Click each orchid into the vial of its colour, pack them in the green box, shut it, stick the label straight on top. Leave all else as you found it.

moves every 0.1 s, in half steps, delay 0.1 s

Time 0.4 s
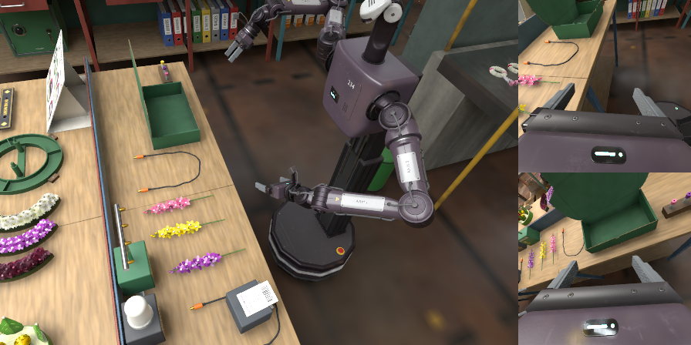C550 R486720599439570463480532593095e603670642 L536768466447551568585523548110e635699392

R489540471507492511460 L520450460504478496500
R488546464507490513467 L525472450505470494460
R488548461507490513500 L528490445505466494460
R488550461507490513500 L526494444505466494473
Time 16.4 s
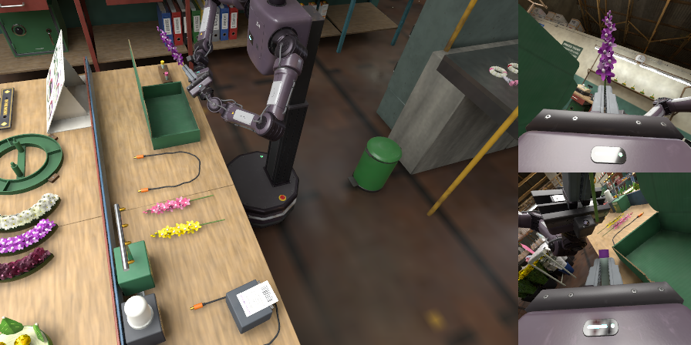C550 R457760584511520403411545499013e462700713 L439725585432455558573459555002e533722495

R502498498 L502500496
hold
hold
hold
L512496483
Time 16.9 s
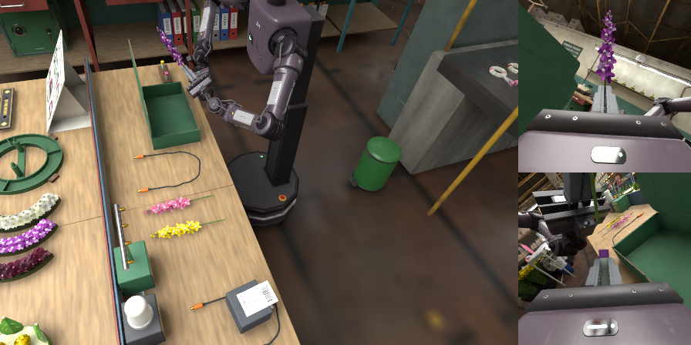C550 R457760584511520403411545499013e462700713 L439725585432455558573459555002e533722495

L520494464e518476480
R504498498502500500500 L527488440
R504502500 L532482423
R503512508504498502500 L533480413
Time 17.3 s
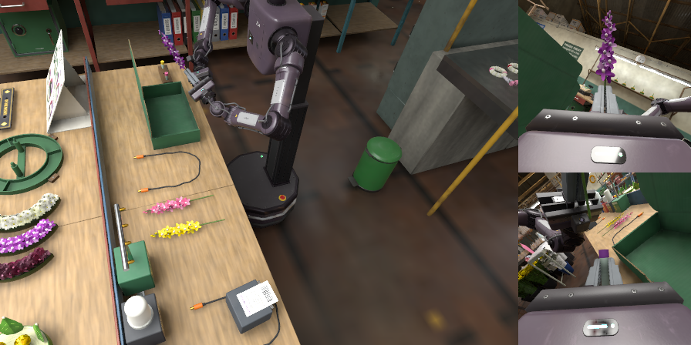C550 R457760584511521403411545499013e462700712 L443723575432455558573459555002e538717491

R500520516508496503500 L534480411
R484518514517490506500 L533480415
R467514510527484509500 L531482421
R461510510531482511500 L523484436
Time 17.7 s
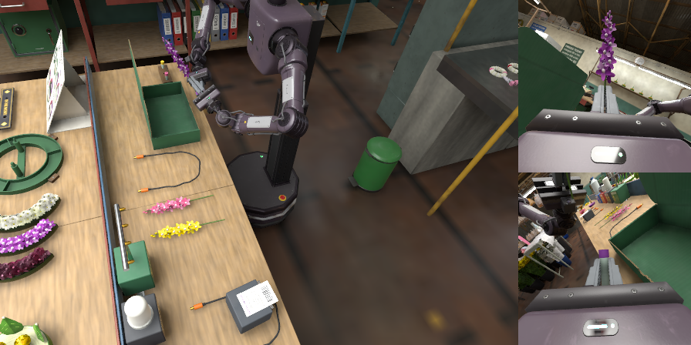C550 R454764586516531406409542498013e461698713 L451719556432455558573459555002e551706484

R463510508531482513500 L517488454
R471508507531482513500 L511494477
R477508508531482515500
R485508506528480517500
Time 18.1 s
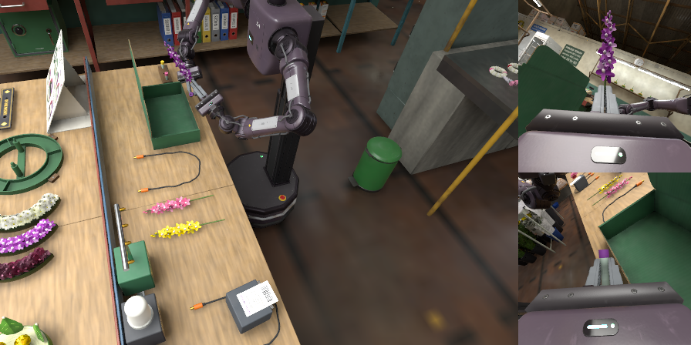C550 R447766588524554419406534495013e455693709 L454718547432455558573459554002e557701483

R491506505526480517500
R489508505526482519500
R487508507526482521500e466472458
R477508510526482521500
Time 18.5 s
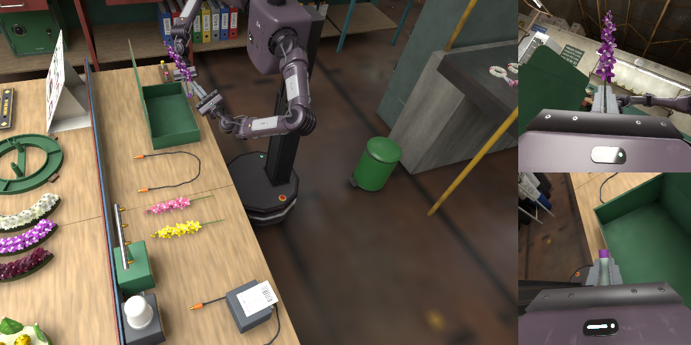C550 R443768589525572436403522486013e449689701 L454718547432455558573459555002e557701483

R462508514526482523500
R448510519523482525500
R437514521523484525500
R431518525522484524500
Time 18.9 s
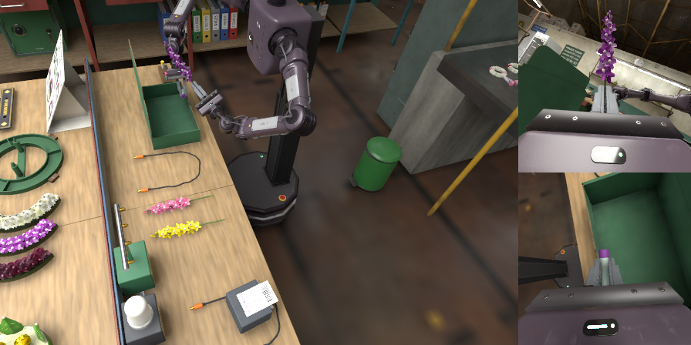C550 R433771592519587454403508476013e443683692 L454718547432455558573459555002e557701483

R431524525520484524500
R446544520516488520500
R462560514511492513500
R481566510505496509500
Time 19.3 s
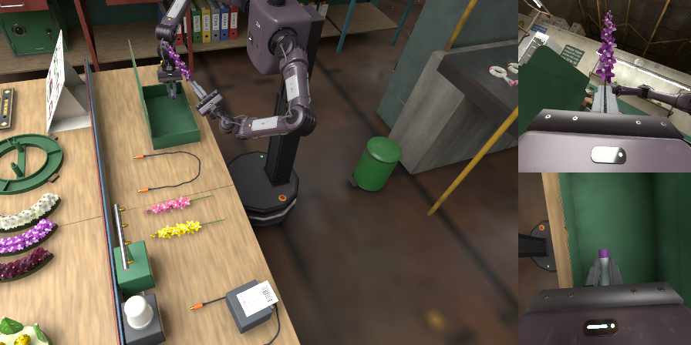C550 R420779596509594468406497466013e439681683 L454718547432455558573459555002e557701483

R493564505502500504500
R500556504
R502546502500500500517
R502526500
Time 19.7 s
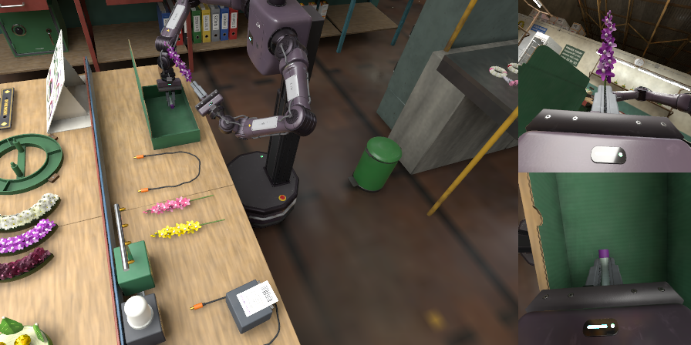C550 R418792597507595469407495465013e438687679 L454718547432455558573459555002e557701483

hold
hold
R502498502
hold
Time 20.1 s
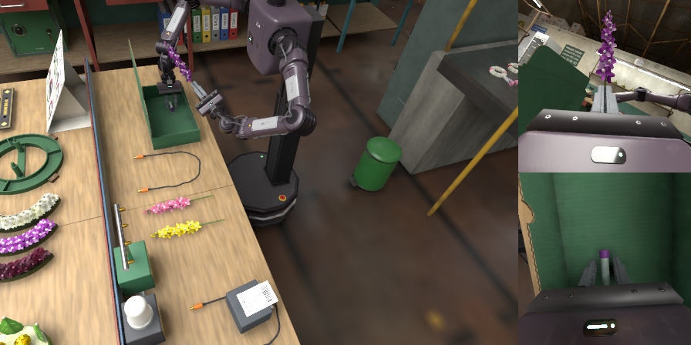C550 R418795597507595469407495465030e438689677 L454718547432455558573459555002e557701483

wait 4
R502498502 L502498504
hold
R502498502
hold
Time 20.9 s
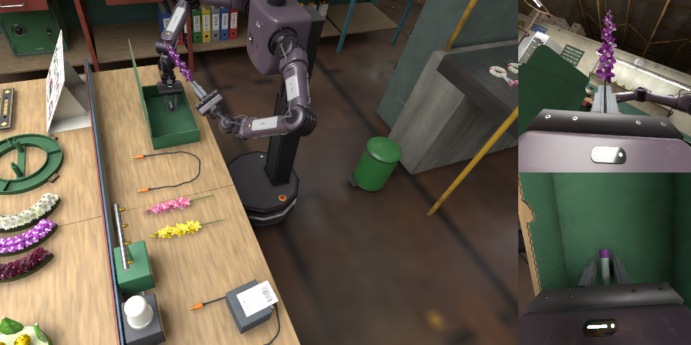C550 R418795597507595469407495465030e438689677 L454718548432455558573459555002e557701483

R502498502
hold
R502498502504500502500
R500500502510500503500
R502500502514500503500
R502500502514502503500
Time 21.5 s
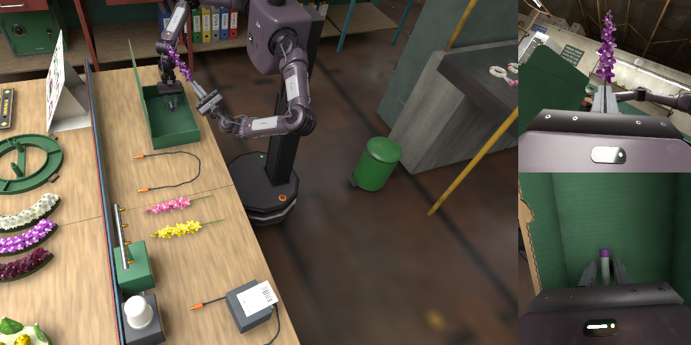C550 R418795597506596473407495464030e437689676 L454717548432455558573459555002e557701483

R502502502514500503500
R502502502514500503500
R502500502514500503500
R500498502515500506500
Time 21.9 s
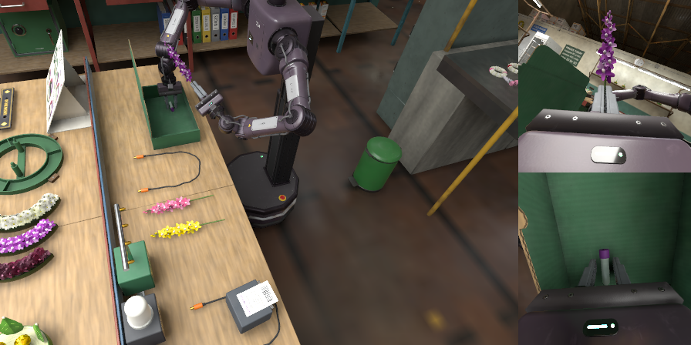C550 R418795597503599483407497464030e436688670 L454718547432455558573459555002e557701483

R500498502515500506500
R502500502514500503500
R502500504514500503500
R502500504514502503500
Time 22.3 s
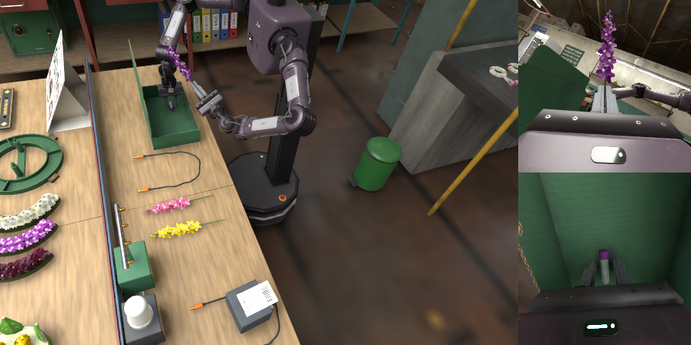C550 R417795597500600494407497464030e435687662 L454718547432455558573459555002e557701483

R500500504514502503500
R500500502514500503500
R502498502514500503500
R502498502514500503500
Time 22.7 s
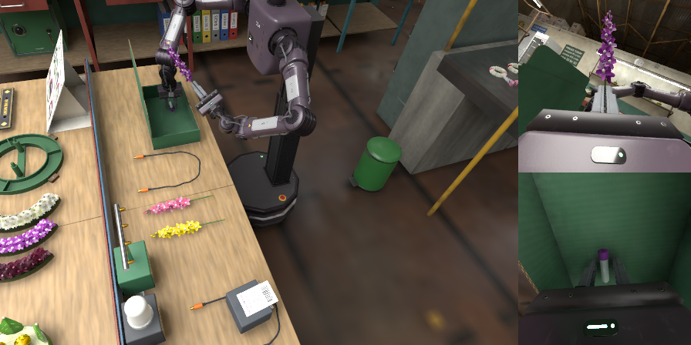C550 R417796597497600505406499465030e436687655 L454718547432455558573459555002e557701483

R502500504514500503500
R502500504512500503500
R502498502508500503500
hold
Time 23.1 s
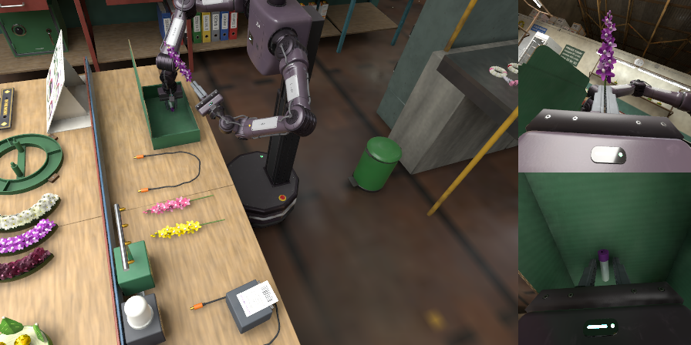C550 R417796598494599515406500465030e436687648 L454718547432455558573459554002e557701483

hold
R502500504498500500470
hold
R502498502
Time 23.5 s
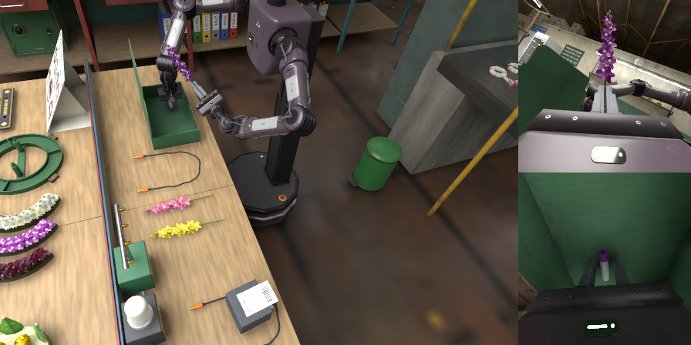C550 R417796598494598516406500465030e436687647 L454718547432455558573459555002e557701483

hold
L502498502
hold
hold
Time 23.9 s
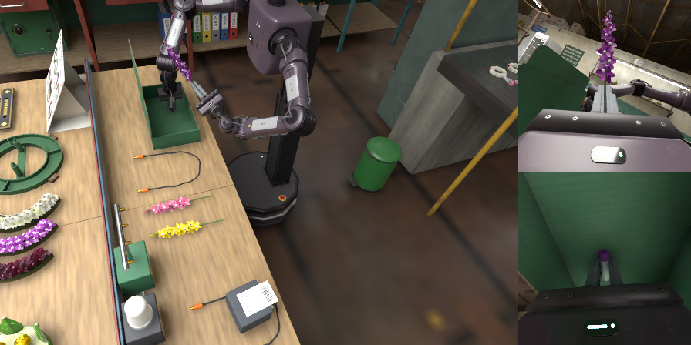C550 R417796598494599516407500465014e436687647 L454718547432455558573459554002e557701483

hold
R502478502 L504500504
R502452502 L506500505
R500424502e495452508
R502408502e497428508
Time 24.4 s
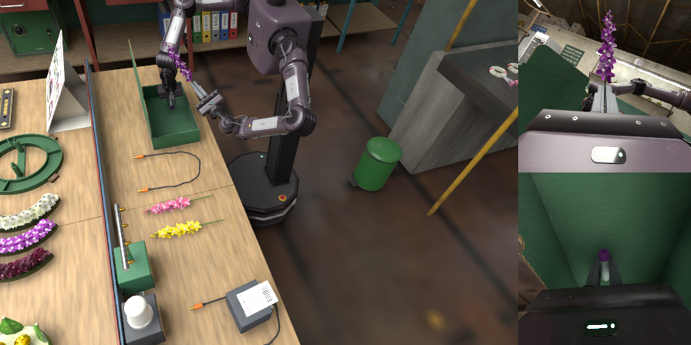C550 R417791597494599516407500464013e436684648 L454718548432455558573459554002e557701483

R512408499494504497500e500434520
R525422497485506494500e499464548 Le492502499
R533450493477510491500e497496566
R537476492471512489500e500510570
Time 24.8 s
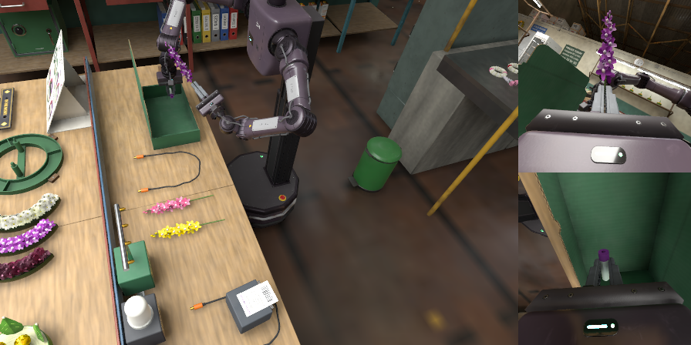C550 R420772596496599510406499467013e435671655 L454718547432455558573459554002e557701482

R541490490467512486500e504514573 L502500504
R542488486467512486500 L502498502500500502500
R542486484467512488500
R542490486469512489500
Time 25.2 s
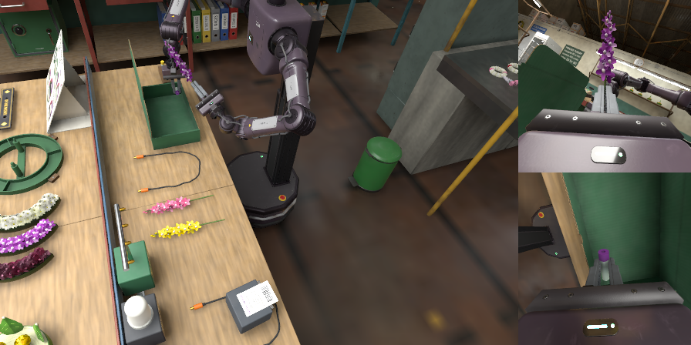C550 R428767594505599487403501476013e436674672 L454718548432455558574460554002e557700483

R538488488469514487500
R538490488467514486500
R536492488467512486500
R534492486469512487500
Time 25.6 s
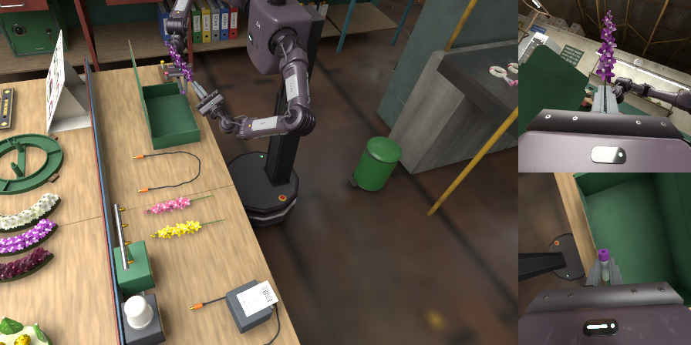C550 R437765590511592463401506485013e440679687 L454718548432455558574460554002e557701483

R534492486469512487500
R532494487469512487500
R529494489467512486500
R527494491467512486500
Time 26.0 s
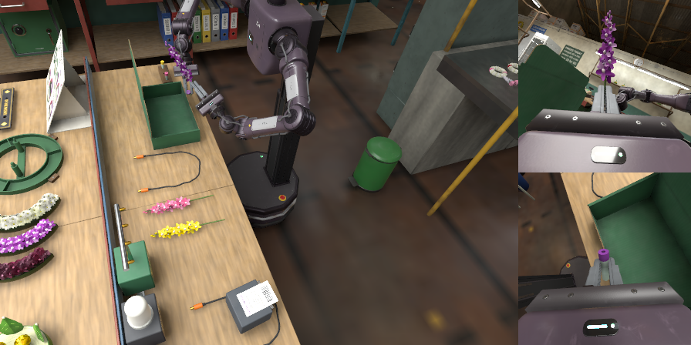C550 R444764587516579441401514492013e446685698 L454718548432455558574460554002e556701483

R527494493469512485500
R525494493469512485500
R525492495469512485500
R522492498471512485500 L502500504
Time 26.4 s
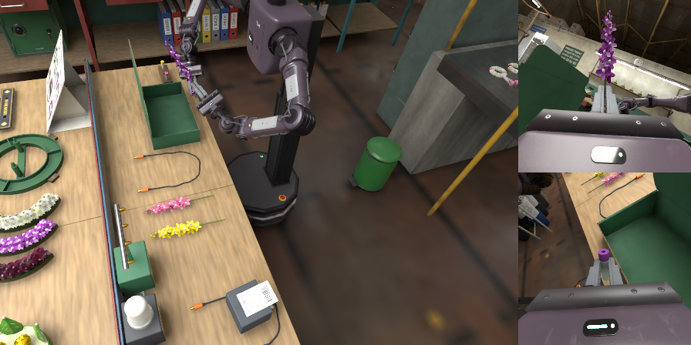C550 R449763585518561423403524497013e453691707 L454718548432455558574460554002e556701483

R520492500471514485500 L496502518
R520494500470514483500 L488506537
R520494502470512483500 L479510560
R518492502471512485500 L472514577
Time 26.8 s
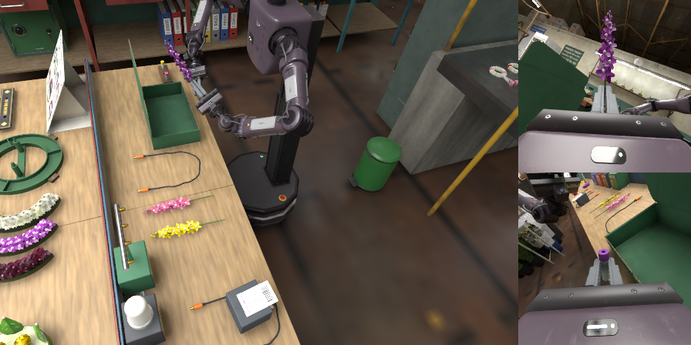C550 R454761585516540410407536500013e459695712 L453718552432454558574460554002e554703483

R516494502477510489500 L469516585
R512496501485508492500 L468516589498500498500
R508496501492504495500 L470514587
L473514580e442542534
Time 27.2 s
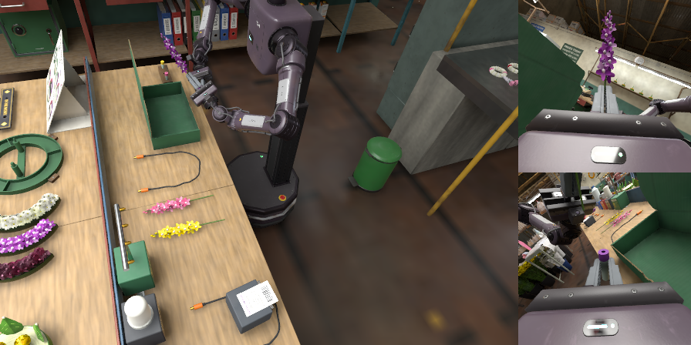C550 R457760585511523403410544500013e462699713 L445722570432455558573460555002e543713488

L479512564e450532531
L485506545
L494504521
hold
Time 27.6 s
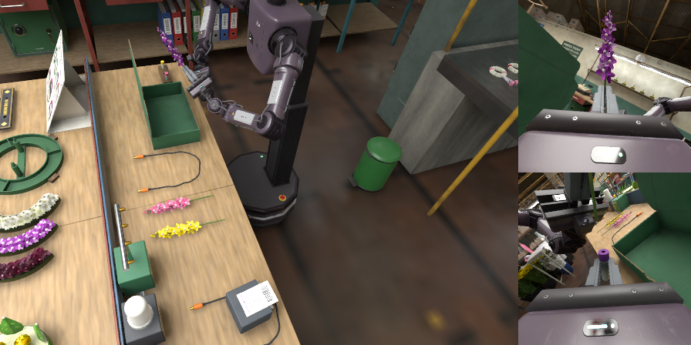C550 R457760585511522403411545500013e462699714 L439725585432455558573460555002e533721494

L504498498
hold
hold
hold
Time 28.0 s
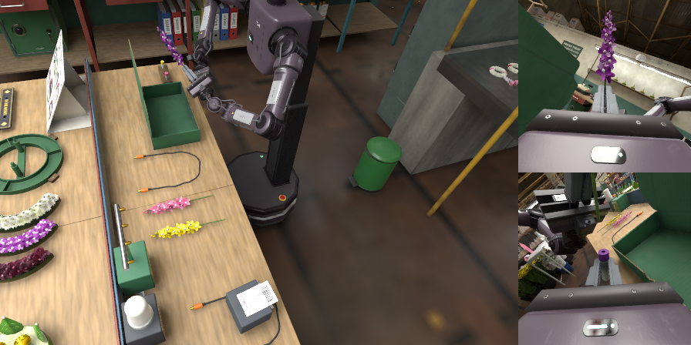C550 R457760585511522403411545500013e462699713 L439725585432456558573460555002e533721495

hold
R502500498 L502498498
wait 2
L504500498
hold
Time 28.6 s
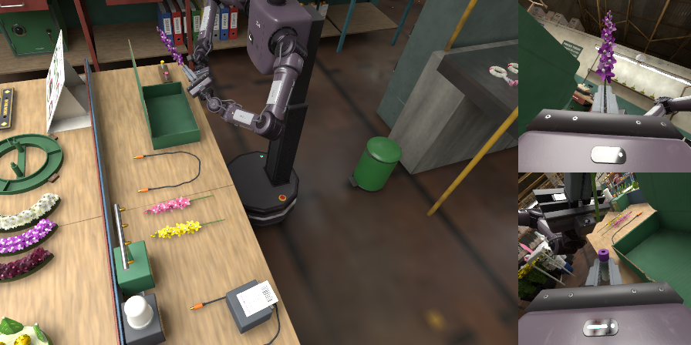C550 R457760585511522403411545500013e462699713 L439725585432455558573460555002e533721495

L508508501
L513526505
L519538508498500500500
R502498500 L521538506
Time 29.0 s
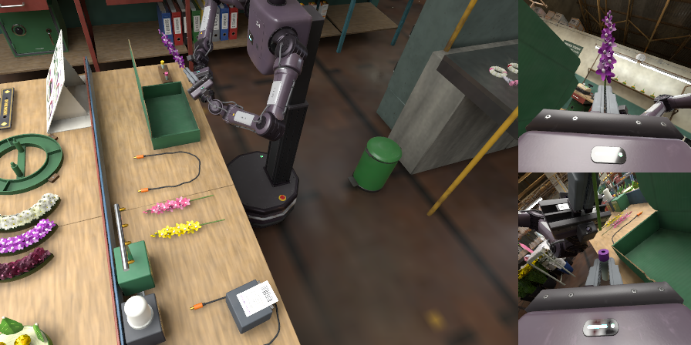C550 R457760585511522403411545500013e462699713 L441729586432456558573460555002e533722495

L516528502
L510512501
hold
hold
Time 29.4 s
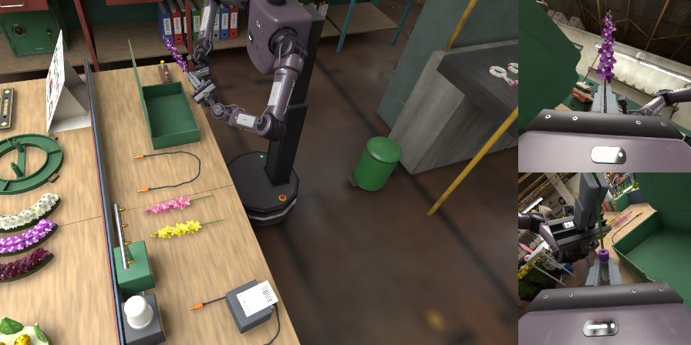C550 R457760585511522403411545500013e462699713 L443734586432456559573460555002e535725497

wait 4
L508510499
L514522500
L520534502
L524540503
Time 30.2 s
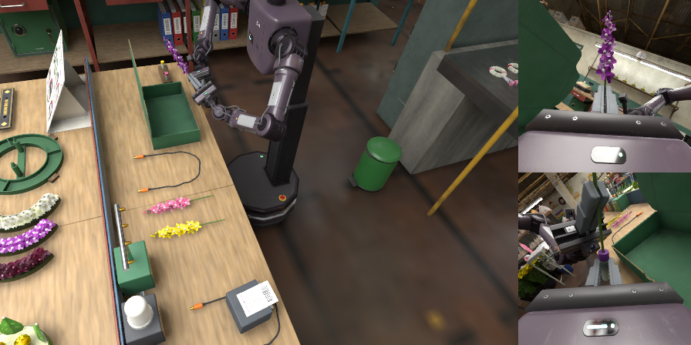C550 R457760585511522403411545500013e462699713 L445737586432456559573460555002e535725497

L524538501
L520534500
L518530502
L518534502
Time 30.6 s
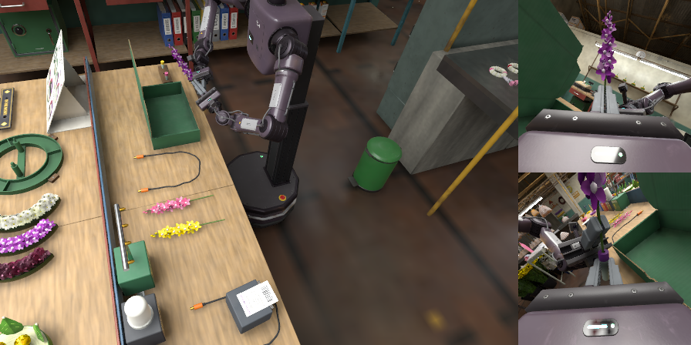C550 R458761585512523403411545500013e462699713 L449744586432455558573460555002e537729500

L516528502496502498500
L514522501
hold
hold
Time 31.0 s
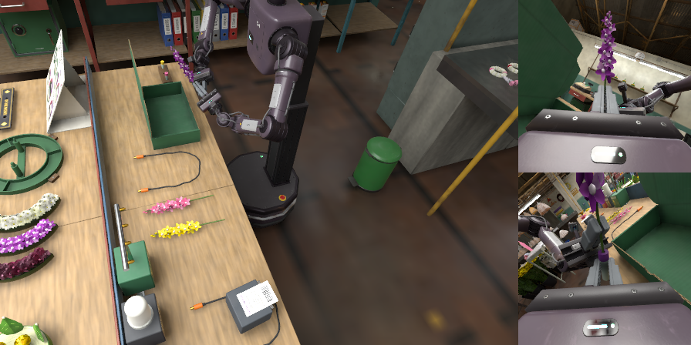C550 R458763586512524404411546500013e462699713 L450746587432454558574461555002e537731502

L506510501
L500498500
L498490498
L496486498498502498533e491488491
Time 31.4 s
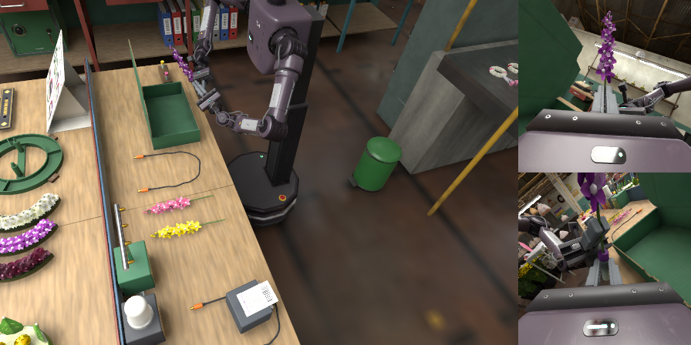C550 R457761585512523403411545500013e462699713 L449745587432456559573461555002e537730501

L498488500e490492495
L500494500e494498499
hold
hold
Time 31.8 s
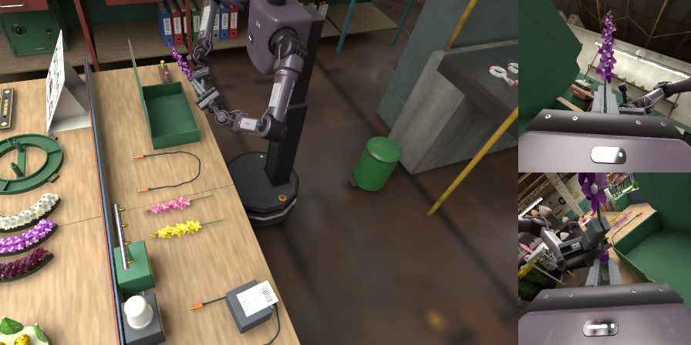C550 R457760585511522403411545500013e462699713 L448744587432457560574461555006e536728499

hold
hold
hold
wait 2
R500494520500498504500 L516496482
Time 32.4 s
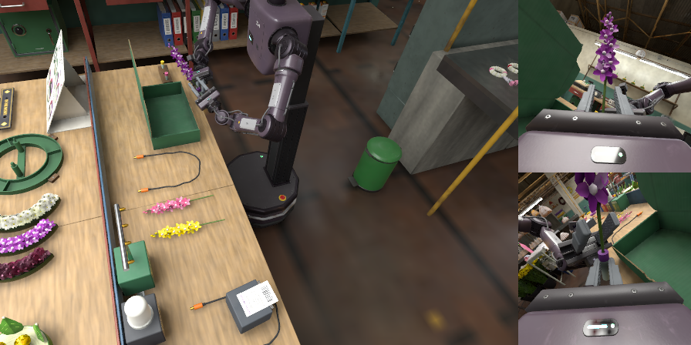C550 R457760585511522403411545500013e462699713 L448743587432457559574460555035e536728499

R496492538503498508500 L531492459
R495496532510494517500 L541490434498498500500
R492500517515490526500 L543490414496496496505
R489502509517490530500 L537502399493492489500
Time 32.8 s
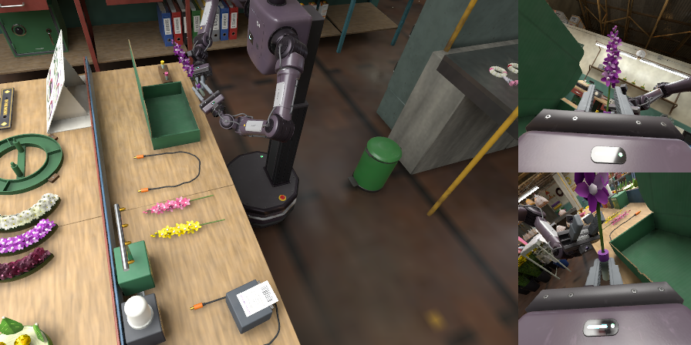C550 R455759591512528405407536499013e465695717 L455742576431458559573460556035e542723494

R487504511519490532500 L529516395488488483500
R486506515519490532500 L525524396486486478500
R486504517519490530500 L523528396484484476500
R484506518521492530500 L521530396485482474500
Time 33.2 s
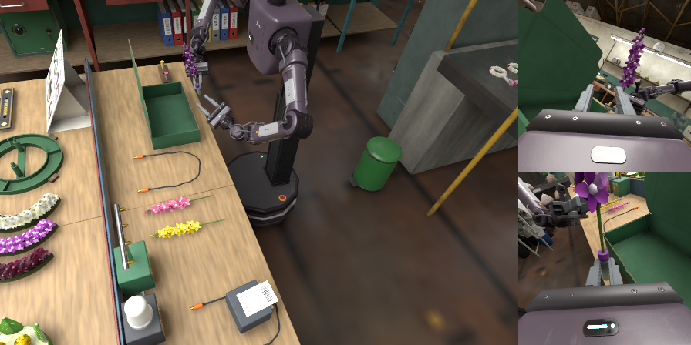C550 R452760594511543410401513495013e465691718 L461746552421474555561456566040e556708485

R482506518523494529500e494482499 L521530396485482474500
R480506520525496529500 L522532394483482474500
R478508522525498527500 L522532394483482474500
R477508524525500527500 L523532394483482474500
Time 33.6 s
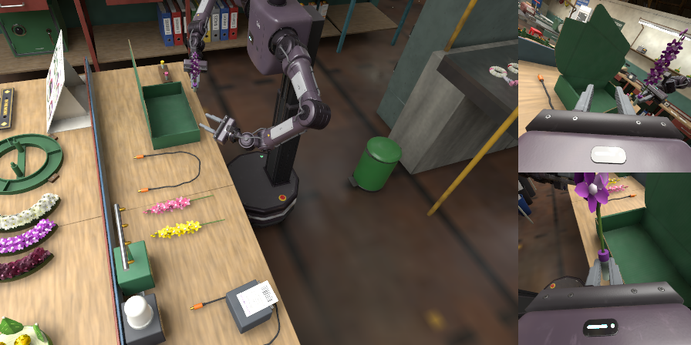C550 R447762598502560420401492491013e465687719 L466753529411498545541455579040e568693482

R477508526527500527500 L523532394483482472500
R475508525527500525500 L523530394483480472500
R473508525527502525500 L523530394483480472500
R471508523529502525500 L523530396481482474500
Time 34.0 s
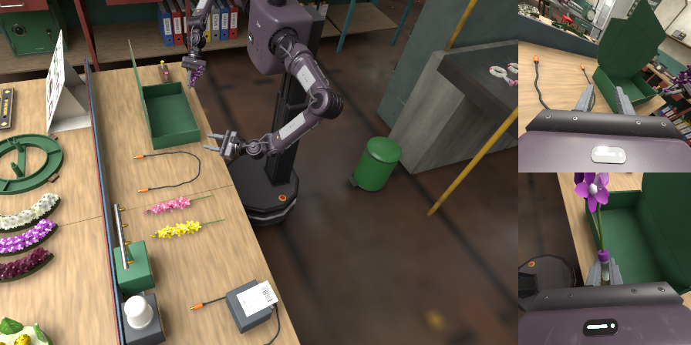C550 R442764603489574434404474487013e464686718 L471760505408522531520459589040e575681483

R464508520530502523500 L525530394481482472500
R452510515530504521500 L526530392483480472500e519478508
R443510510530504519500 L528530392483480474500e515486508
R431508503532504518500 L528530392483482474500e510492505
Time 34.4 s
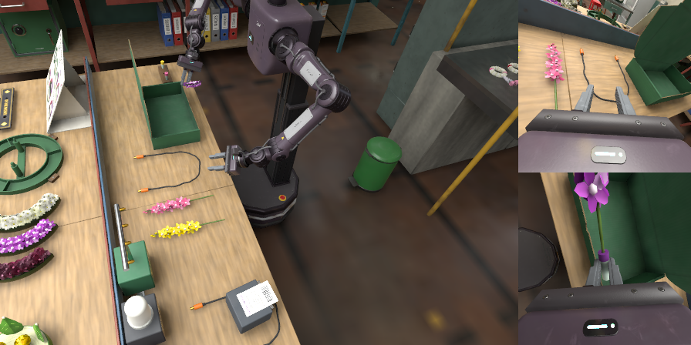C550 R432767607473584453410461481013e458686713 L476767480411544513499470595040e580674485

R420510495535506516500 L529530395483482472500
R409510488535506514500e433490398 L528528392483482472500
R401510481535506512500 L528526392483482474500
R400510479535508512500 L527526394482484476500
